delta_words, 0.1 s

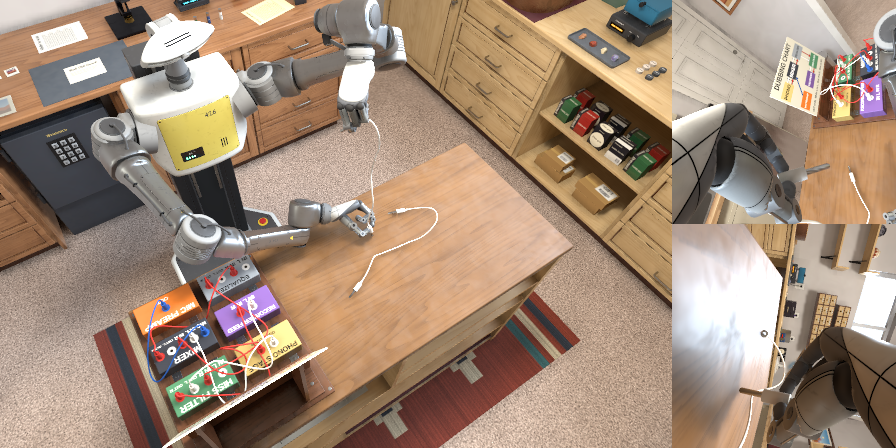R 132 1241 809, 77 43 -47, 58 -19 79, 0, tips 18 39 122, 19 64 123, 7 47 75, -11 43 67. L 62 789 806, 23 97 -7, 29 0 96, 2, tips 17 -37 123, 19 -62 124, 7 -48 69, -11 -46 61. Base. Camera 1288, 1 83 55, 100 -2 0

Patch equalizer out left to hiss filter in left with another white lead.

R left 11 up 32 near 5 tipnear 1 cw 1 tipleft 1 close 1t501510496i502490496m500500498r500500497 L right 6 down 11 near 17 tipnear 1 ccw 2 tipright 4 close 2t500496499i501506498m500500499r500500500 B500500500
